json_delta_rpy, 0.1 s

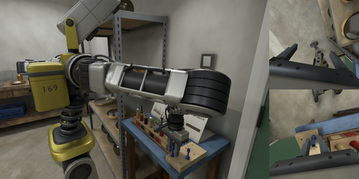R 343 -304 46, 0 0 -100, 7 100 0, 28. L 120 471 144, 0 0 -100, 78 -63 0, 110. Base. Camera -79 -628 482, 54 80 -28, 83 -56 -2

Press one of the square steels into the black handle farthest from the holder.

{"right": {"position": {"x": -0.1, "y": 0.2, "z": -0.4}, "grip": 0.00}}
